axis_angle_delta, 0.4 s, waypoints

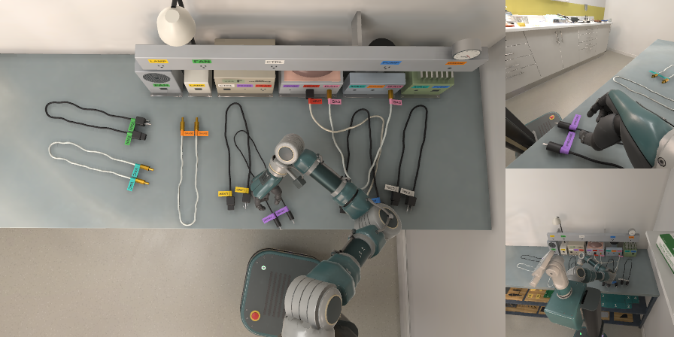R 176 -379 900, -30 45 -84, 83 56 1, 17, tips 15 24 125, 15 69 126, 7 44 74, -10 40 66, -21 39 60. Base. Camera 224 -318 2125, 2 -13 -99, -98 -18 0

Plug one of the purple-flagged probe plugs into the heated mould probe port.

position: -3.4 4.6 -4.4; rotation: 0.46 -0.89 0.00 4.8; thumb: 0.0 0.0 0.0; index: 0.0 0.1 0.0; middle: 0.0 0.0 0.0; ring: 0.0 0.0 0.0; little: 0.0 0.0 0.0
base: 0.0 0.0 0.0
